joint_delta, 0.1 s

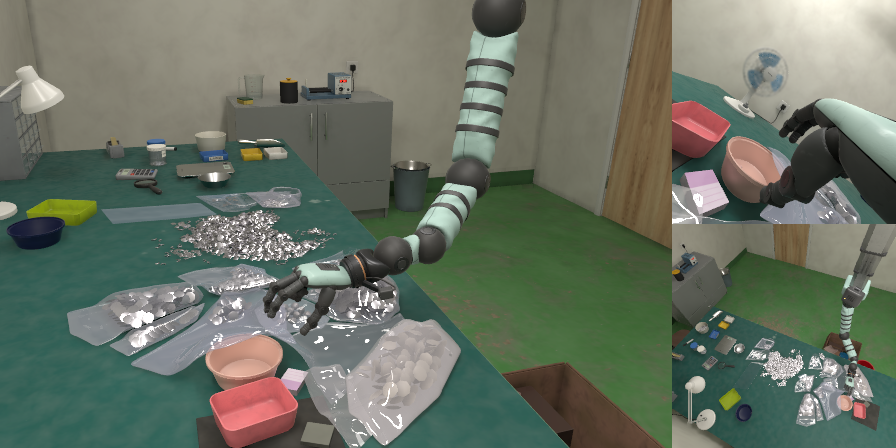R joints -43 13 69 37 -6 6, 557 282 105, 64 5 -77, 76 6 64, 69, tips 15 4 125, 24 87 125, 5 89 125, -11 40 66, -27 38 59. Torso joints 338. Base. Camera 764 1206 661, -29 -89 -36, -95 30 1

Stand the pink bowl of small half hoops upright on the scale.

R493528454519503512489t500503499i499490500m500489500r500500499l500500500 B500500500
